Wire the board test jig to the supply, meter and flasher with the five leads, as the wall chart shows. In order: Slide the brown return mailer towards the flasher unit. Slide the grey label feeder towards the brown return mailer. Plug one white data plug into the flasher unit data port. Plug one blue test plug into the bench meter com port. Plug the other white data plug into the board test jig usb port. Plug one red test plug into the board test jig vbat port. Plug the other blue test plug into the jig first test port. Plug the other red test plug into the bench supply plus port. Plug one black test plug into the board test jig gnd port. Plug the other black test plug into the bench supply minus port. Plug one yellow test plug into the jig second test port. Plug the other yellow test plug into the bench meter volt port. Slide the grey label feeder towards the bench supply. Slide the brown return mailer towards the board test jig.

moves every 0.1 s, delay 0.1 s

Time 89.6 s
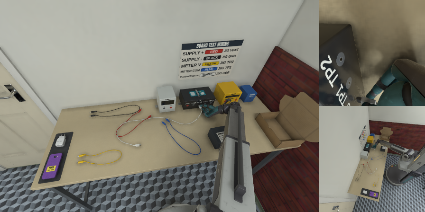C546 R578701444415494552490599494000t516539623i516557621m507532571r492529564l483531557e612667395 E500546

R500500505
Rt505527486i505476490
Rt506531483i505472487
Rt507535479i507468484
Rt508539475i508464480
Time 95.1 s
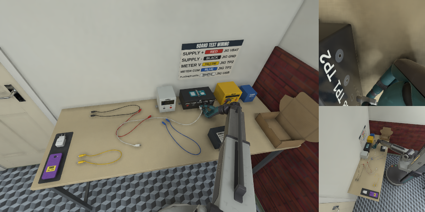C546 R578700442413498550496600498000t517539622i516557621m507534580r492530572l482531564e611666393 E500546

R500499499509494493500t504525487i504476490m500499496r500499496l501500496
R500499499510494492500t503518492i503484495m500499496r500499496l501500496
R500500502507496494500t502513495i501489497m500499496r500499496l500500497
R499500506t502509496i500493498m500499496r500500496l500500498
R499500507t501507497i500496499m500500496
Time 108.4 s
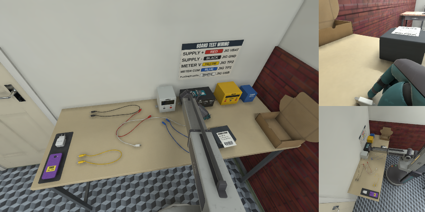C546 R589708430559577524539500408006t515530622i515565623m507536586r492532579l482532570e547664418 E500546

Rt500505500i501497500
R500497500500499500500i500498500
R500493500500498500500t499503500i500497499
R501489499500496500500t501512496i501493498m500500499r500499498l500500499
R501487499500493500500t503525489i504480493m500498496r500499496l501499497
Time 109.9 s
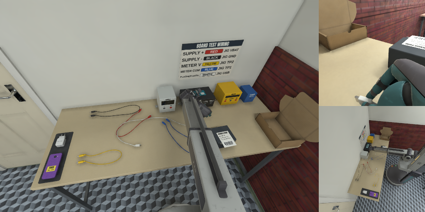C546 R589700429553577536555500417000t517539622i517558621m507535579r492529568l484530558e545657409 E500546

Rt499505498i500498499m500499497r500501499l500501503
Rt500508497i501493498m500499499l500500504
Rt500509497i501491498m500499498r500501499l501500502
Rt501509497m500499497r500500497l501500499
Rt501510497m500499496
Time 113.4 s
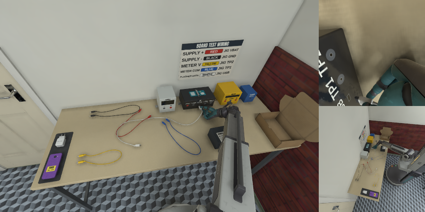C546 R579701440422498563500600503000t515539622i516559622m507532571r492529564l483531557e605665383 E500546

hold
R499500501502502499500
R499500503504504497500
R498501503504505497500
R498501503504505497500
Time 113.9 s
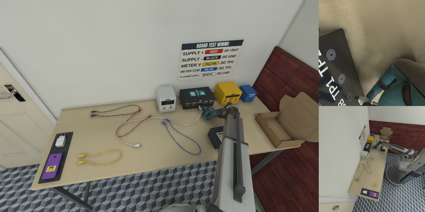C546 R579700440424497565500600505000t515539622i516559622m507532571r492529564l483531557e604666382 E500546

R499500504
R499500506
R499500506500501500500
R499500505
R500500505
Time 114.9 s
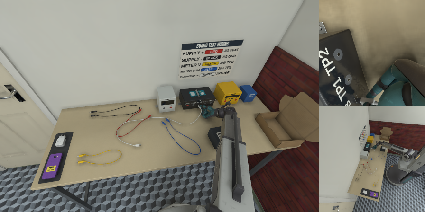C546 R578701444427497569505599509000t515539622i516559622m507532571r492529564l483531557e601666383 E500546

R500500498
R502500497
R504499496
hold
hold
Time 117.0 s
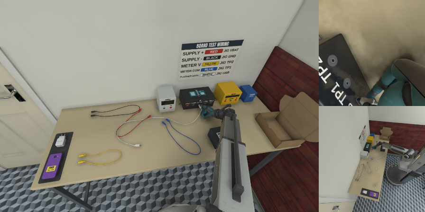C546 R579700444436493576497600506000t515539622i516559622m507532571r492529564l483531557e600667380 E500546

R498500503498502501500
R498499503497503502500
R499499503498499499500
R500500504500496496500
R500500504502498498500
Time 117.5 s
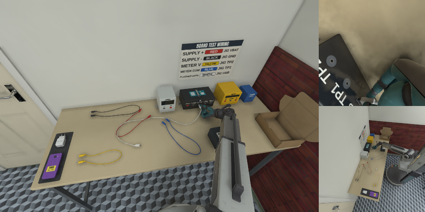C546 R579700444437495578496600504000t515540622i516559622m507532571r492529564l483531557e599666381 E500546

R499501503503501501500
hold
hold
R499499503500500498500
R498498503501500496500
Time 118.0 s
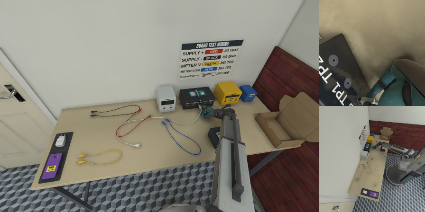C546 R579700444436494576498600506000t515541622i516559622m507532570r492529564l483531557e599667381 E500546

R498498503501501495500
R498499503501502495500
R498500504500500498500
R498500505500499501500
hold
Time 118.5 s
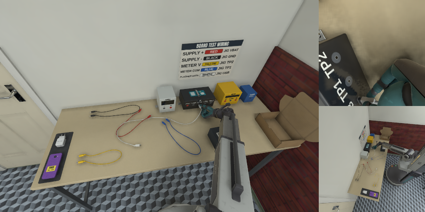C545 R579700444436497577504600507000t515541622i516559622m507532570r492529564l483531557e597665380 E500546

hold
R498500505
hold
hold
Rt504515494i503483495
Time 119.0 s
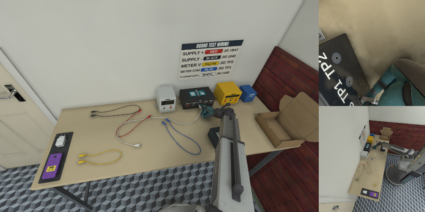C545 R579700445436497577503600507000t515541622i516560622m507532570r492529564l483531557e598665381 E500546

Rt504520491i504478492
R497499505i504477492
R497499506t504521490
R497499506i504479492
R497499507
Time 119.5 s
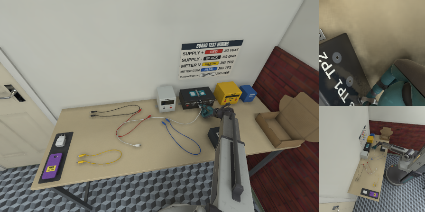C545 R578700445436497577503600507000t515541622i516559622m507532570r492529564l483531557e598665381 E500546

hold
R497500507
hold
hold
R496499507t505523489i505474490
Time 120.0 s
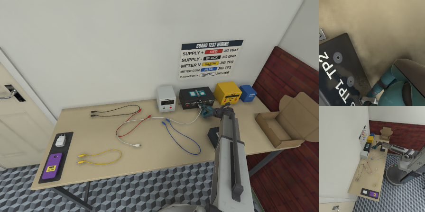C545 R578700446436497577503600507000t515542621i516559622m507532570r492529564l483531557e598665382 E500546

R496499508t505524487i505472488
R496499509t506525487i506471488
R496499509t504526486i505473489
R496499509
R496499507
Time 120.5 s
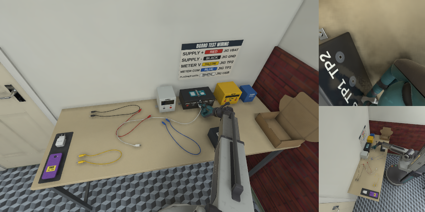C545 R578700447436497577503600507000t515542621i516560622m507532570r492529564l483531557e597665383 E500546

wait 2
R497500505t504523488i504475490
R498500503t504522490i504477492
R499500502t503520490i503478492
R499500501t502515494i502484495r500500499
R500500501t500506498i499494499
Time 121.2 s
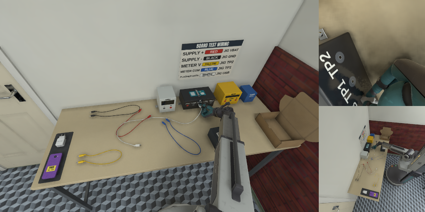C545 R578700446436497577503600507000t515542621i517559622m507532570r492529564l483531557e598665382 E500546

Rt499500500i496500500r499500500l499500500
Rt499500499i499501500r499500500l499500500
Rt500500499i499501500r500501500l501500500
Rt500500499i499501500r501500500l501500500
Rt500498499i499503500
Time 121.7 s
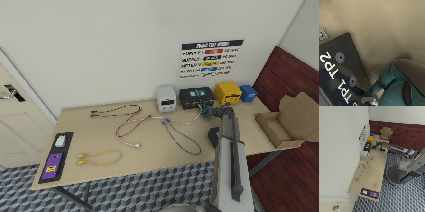C546 R579700446436497577503600507000t515539621i518561622m507532570r491529564l482531557e598665382 E500546

Rt500497500i499504501
Ri499502500
Rt500496501i499500500m500501506r499500503l501500504
Ri499498500m500502510r499499506l500500504
R503500499498500497500t500497501m499502511r499501509l500501509
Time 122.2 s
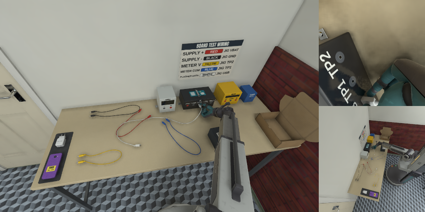C546 R578700446436497577503600507000t515536621i517564623m507532571r492529565l482531557e598665382 E500546

R505499498497500494500m499503510l500500505
R506499498497500493500r500502505l500500506
R507499498497500493500m500502504r500501503l500500505
R506498498498499493500r500501503
R505497497499497493500r500501502
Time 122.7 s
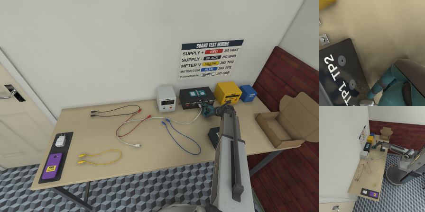C546 R581700445436506576513599503001t515533622i516563622m506536585r491530576l482531567e598661382 E500546

R505495495500495489500m500500501l500501502
R507493492501494485500
R508490490500492481500
R507488488500490478500l500501501
R503486486499489475500
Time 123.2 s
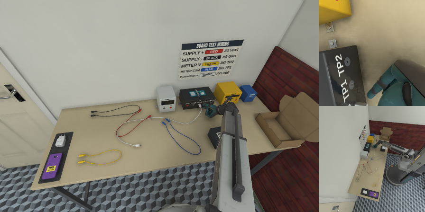C546 R584697442432519571532595505002t515533622i516563622m506536587r491531578l482531570e597654380 E500546

R499483486498488473500
R497483486497488472500
R496483486496489472500
R496484486496490474500
R496485487497491476500
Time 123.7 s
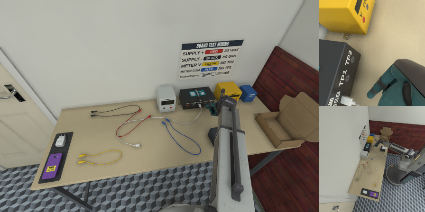C546 R585689432439559553574565514002t515533622i516563622m506536587r491532578l482532570e586639376 E500546

R496488489497493479500
R497491492497496483500
R497494495498497489500
R499496497499498493500
hold
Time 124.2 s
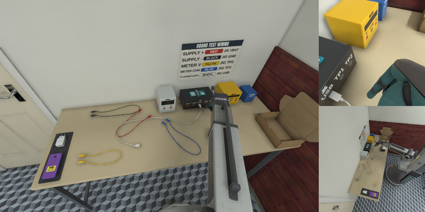C546 R584684426457580543590537521002t515533622i516563622m506536587r491532578l482532570e574632372 E500546

R500500500
hold
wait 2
Rt500495501i499506501
Rt500482503i499519501
Rt500468501i499532498
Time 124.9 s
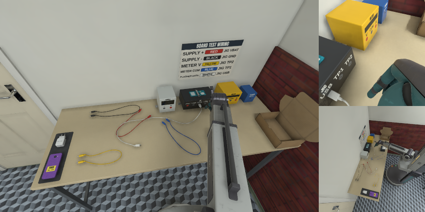C546 R583683426459581542591535522006t515530623i516566623m506536587r491532578l482532570e573632371 E500546

Rt500466499i500533496
Rt501474497
hold
Rt500494499
hold
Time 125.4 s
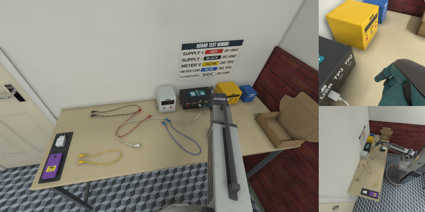C546 R583683426459581542591535522063t515491622i515603619m506536587r491532578l482532570e573632371 E500546

R500501501499500499500t499501500i500498501
R498503504498500497500t500505500i500495502
R496506507497500495500t500509500i500492502
R495510511495501492500t500510499i500491502
R493513515493502489500t500510498i500491499
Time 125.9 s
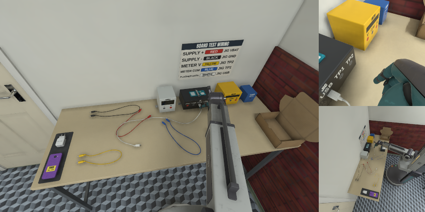C546 R582685428464585539593530521054t515497622i515596621m506536587r491532578l482532570e571632374 E500546

R492515517492502489500t500510493i500491494
R492514516493502489500t500511488i500491489
R494511512494501492500t501509488i501491486
R496507507496501495500t501509491i501490490
R498503503498501497500t501509494i501490495
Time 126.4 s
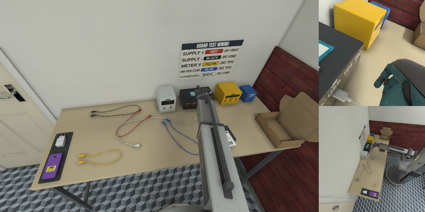C546 R579693435481594529598516515030t516514610i516581608m506536587r491532578l482532570e560638387 E500546

Rt501510495i501490498
R501500501t500504499i500498499
Rt500504499i501494498m500499498r500499498l501500499
Rt500501499i500497500m500500501r500499500l500500501
Rt501503499m500500501r499500500
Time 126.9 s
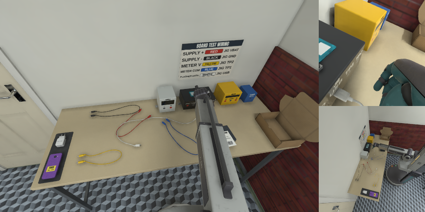C546 R579693435483594528598514514016t516523605i517571605m506536586r491531578l482532570e558639389 E500546

Rt500500499i500499500m500501501r500500501
R499502504t501505499i501494498m500499497r500500497l501500499
R498505512t500501500i500501500m500501500r500500499l501501500
R496509519t500503499i500497499m500500499r500500499l501500500
R495512524t500499501i499503501m500501502r500500501l500501501
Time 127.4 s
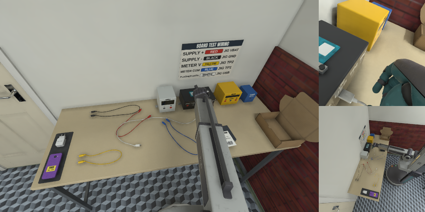C546 R578694437483594528598514514009t517527603i518566604m506536585r491531577l482532569e558640392 E500546

R495512521m500500501
R497512514
R499511508i500501500
R500511504
R500509502
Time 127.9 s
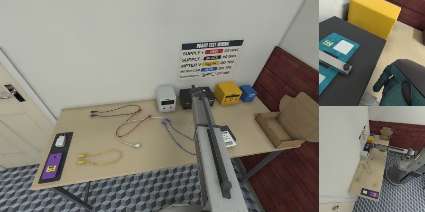C546 R576701447483594528598514514011t517527604i517569605m506536587r491531578l482533570e557645401 E500546

hold
hold
Rt500502500i500499500
Rt500505500i500495500
hold
Ri500495500
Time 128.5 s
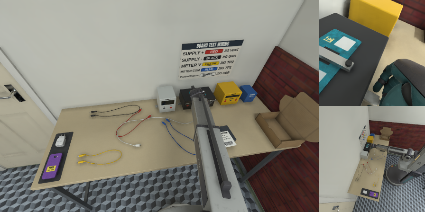C546 R576703447483594528598514514008t517528604i518567605m506536587r491531578l482533570e557647401 E500546

Ri501495499
Rt500501500i501495499
Rt500502500i501495499
Rt500503500i500500499
Rt501503498i501496498m500500499r500500499l501500500
Rt501509495i502490494m500499496r500499496l501499497
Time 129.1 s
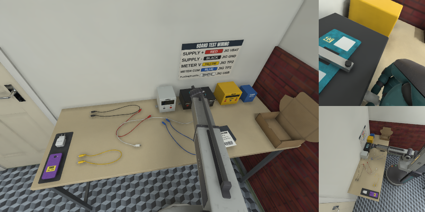C546 R576703447483594528598514514001t517532605i519561605m506536587r491531578l482533570e557647401 E500546

Rt502515491i503484489m500498496
Rt502516491i503484489m500498496r500499496l502499496
Rt502517491i503483489m500498496r500499496l502500496
Rm500498496r500499496l502500496
Rm500499496r500499496l501499496
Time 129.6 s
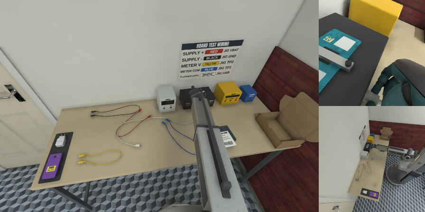C546 R576703447483594528598514514000t518534604i519559603m506534581r492530574l483531565e556647401 E500546

Rm500499496r500499496l500499496
Rm500499496r500499496l500499496
Rt502516490m500499496r500499496
Rm500499496r500499496l501500498
hold
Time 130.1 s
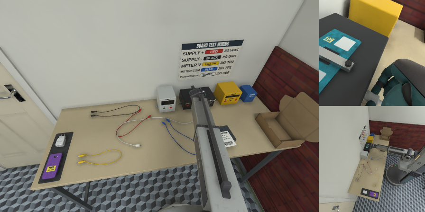C546 R576703447483594528598514514000t517535604i519559604m507532575r492528568l483530559e557647401 E500546

R501500499m500500497r500500497l500501499
R501500497
R501500495
R502500493m500501498r500501497
R502500491
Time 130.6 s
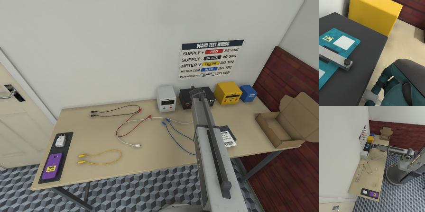C546 R576703446483594528598514514000t519534604i519559604m507532571r492528565l483531557e557647400 E500546

R502500490
R502499490
R502500492
R501500495
hold
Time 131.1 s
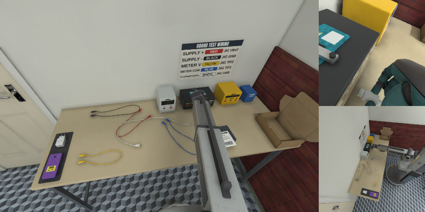C546 R577703441483594528598514514000t518535604i519559604m507533570r492529564l483531557e557647396 E500546

hold
hold
R502496492
R505492483
R512489478
R520489479
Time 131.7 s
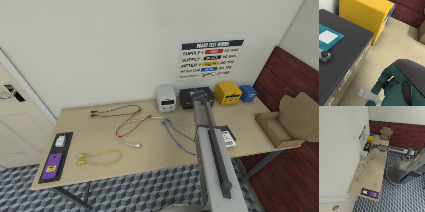C546 R578701437483594528598514514000t518535604i519559604m507533570r492529564l483531557e558645391 E500546

R531492485
R541494493
R546495499
R547496501
R548497502500501500500
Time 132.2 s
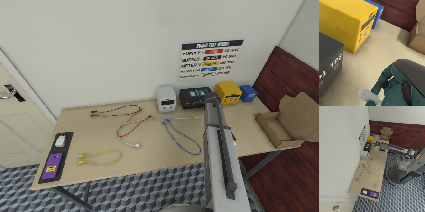C546 R596696430482594528598514514000t518535604i519559604m507533570r492529564l483531557e573642385 E500546

R548497502
R547497502
R544497502
R535498502
R524498501500501499500
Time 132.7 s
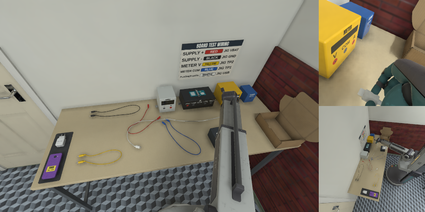C546 R621695431482594528598515514000t518535604i519559604m507533570r492529564l483531557e595640387 E500546

R512499501
hold
hold
hold
hold
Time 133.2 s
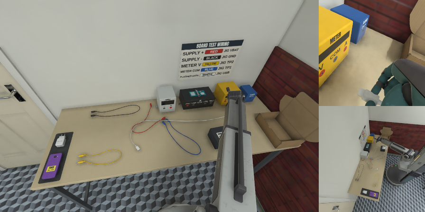C546 R628694431483595528598514513000t518535604i519559604m507533570r492529564l483531557e600640388 E500546

hold
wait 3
B500497500
B502489500
B504476500
B506463500
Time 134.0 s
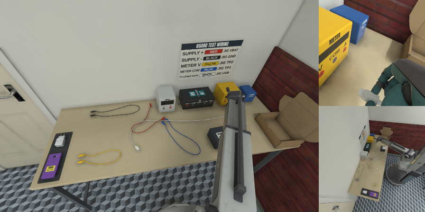C546 R629694432484595528598513513000t518535604i519559604m507533570r492529564l483531557e602640388 E500546

B507453500
B508445500
B509441501
B510440501
B509442500
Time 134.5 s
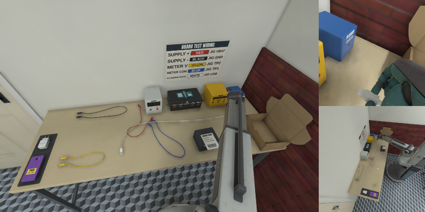C546 R630697433483595528598514515000t518535604i519559604m507533570r492529564l483531557e603643389 E500546

B508448500
B507457500
B505467500
B503480500
hold
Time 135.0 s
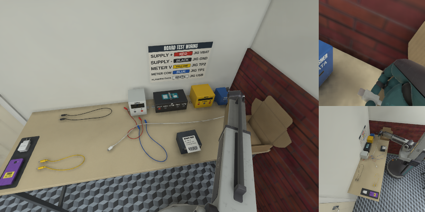C548 R623700425483594528598514514000t518535604i519559604m507533570r492529564l483531557e595646381 E500546

hold
hold
hold
hold
hold
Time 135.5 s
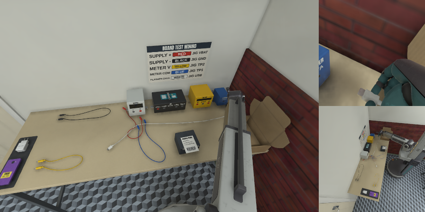C546 R621694429483595528598514513000t518535604i519559604m507533570r492529564l483531557e593640385 E500546

hold
hold
hold
R498505506
R497511513
